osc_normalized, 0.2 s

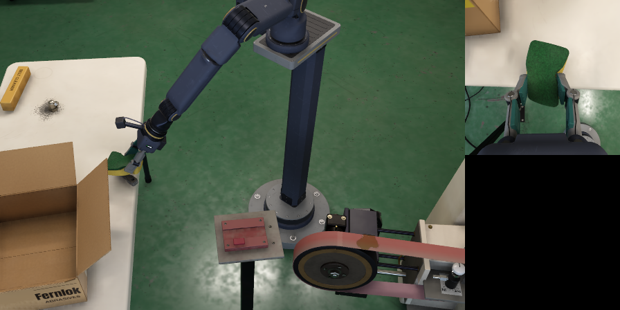R 665 -129 814, 44 -39 -81, -66 -75 0, 44. Camera 1256 800 1960, -51 -46 -73, -66 75 -1

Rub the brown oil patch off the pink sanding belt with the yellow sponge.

[-0.144, 0.197, -0.009, 0.012, 0.000, 0.229, 0.09]
